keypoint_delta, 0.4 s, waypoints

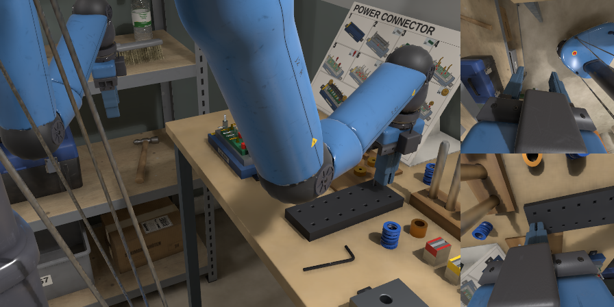R 288 490 751, -3 100 5, -90 0 -44, 4. L -286 439 996, 2 99 11, 21 10 -97, 54. Base. Camera 545, -1 50 87, 100 2 0

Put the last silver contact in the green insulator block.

R500472500505499501497499497 L500500500 B500500500
